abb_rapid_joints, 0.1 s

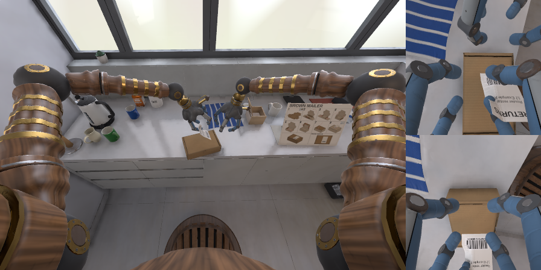R joints 39 96 -111 95 108 -60 -103, 696 -136 179, -7 24 -97, -87 45 18, 68, tips 0 -44 179, 44 0 179, 0 44 179, -44 0 179. L joints 35 97 -111 103 99 -40 125, 705 -1 204, 13 -46 -88, -48 -80 35, 60, tips 0 40 179, 40 0 179, 0 -39 179, -40 0 179. Torso joints 390. Base. Head 0 52. Camera 114 -1 827, 62 0 -79, 0 -100 0
T_ROB_R: MoveAbsJ [39.2,96.4,-110.8,95.5,107.5,-60.3,-102.9], vmax, fine, tool0;
T_ROB_R: g_MoveTo 68.5;
T_ROB_R: Set_thumb [0.0,-44.0,178.9];
T_ROB_R: Set_index [43.6,0.3,178.7];
T_ROB_R: Set_middle [-0.1,44.1,178.6];
T_ROB_R: Set_ring [-43.5,-0.3,178.8];
T_ROB_L: MoveAbsJ [34.7,97.2,-110.9,102.6,98.6,-39.8,125.1], vmax, fine, tool0;
T_ROB_L: g_MoveTo 60.0;
T_ROB_L: Set_thumb [0.0,40.1,178.6];
T_ROB_L: Set_index [39.6,0.2,178.8];
T_ROB_L: Set_middle [-0.3,-39.5,178.5];
T_ROB_L: Set_ring [-40.3,0.4,178.7];
Set_torso [389.5];
Set_base [0.0,0.0,0.0];
Set_head [0.0,51.6];

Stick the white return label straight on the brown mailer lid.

T_ROB_R: MoveAbsJ [39.3,96.1,-110.6,95.5,107.6,-60.1,-103.0], vmax, fine, tool0;
T_ROB_R: g_MoveTo 68.6;
T_ROB_R: Set_thumb [0.0,-43.0,178.8];
T_ROB_R: Set_index [42.6,0.3,178.7];
T_ROB_R: Set_middle [-0.1,43.2,178.6];
T_ROB_R: Set_ring [-42.6,-0.3,178.7];
T_ROB_L: MoveAbsJ [35.9,96.0,-110.8,102.9,98.2,-38.5,124.0], vmax, fine, tool0;
T_ROB_L: g_MoveTo 60.8;
T_ROB_L: Set_thumb [0.0,41.1,178.6];
T_ROB_L: Set_index [41.2,0.2,178.8];
T_ROB_L: Set_middle [-0.3,-41.0,178.5];
T_ROB_L: Set_ring [-42.0,0.5,178.7];
Set_base [0.0,0.1,0.0];
